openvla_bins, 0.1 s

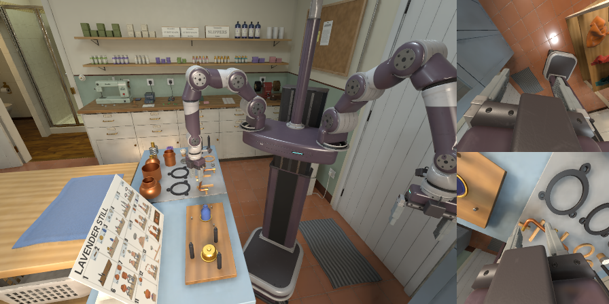R -166 131 1076, -1 88 48, -79 -30 53, 49. L 538 215 594, -1 88 48, -86 -25 44, 94. Base. Camera 1585, 1 -88 -48

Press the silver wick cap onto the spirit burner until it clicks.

127 120 145 128 128 128 132 128 128 128 128 128 128 255 128 128 128
